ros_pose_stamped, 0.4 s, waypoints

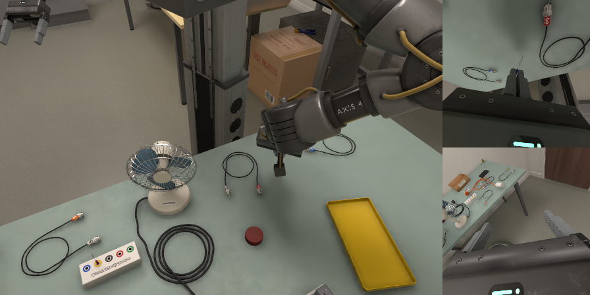R 329 -359 1025, 67 51 -54, 55 -83 -11, 110. L -1 373 849, -42 -18 -89, 40 -92 -1, 4. Base. Camera 508 650 1435, -50 -49 -71, -71 71 1
right_pose: {position: {x: 0.3293, y: -0.3592, z: 1.0251}, orientation: {x: -0.848, y: -0.228, z: -0.442, w: 0.184}}
right_gripper: {position: 0.1100}
left_pose: {position: {x: -0.0015, y: 0.3729, z: 0.8489}, orientation: {x: 0.952, y: 0.200, z: -0.229, w: 0.045}}
left_gripper: {position: 0.0037}
base: {forward: 0.0000, left: 0.0000, turn_left: 0.000}

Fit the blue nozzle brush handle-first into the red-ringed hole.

left_pose: {position: {x: 0.0629, y: 0.3857, z: 0.8464}, orientation: {x: 0.973, y: 0.050, z: -0.128, w: 0.183}}
left_gripper: {position: 0.0000}
